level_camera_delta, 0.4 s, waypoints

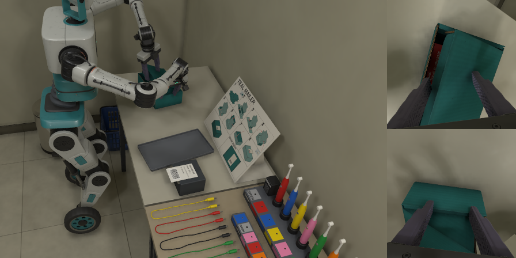R -31 1111 1546, -20 90 38, -89 0 -46, 66. L -121 1074 1674, 13 98 17, 58 -22 78, 75. Base. Camera 1997, 6 65 76, 100 -9 0

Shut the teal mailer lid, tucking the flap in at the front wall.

R500515498498500499499 L500511501494503505497 B500500500
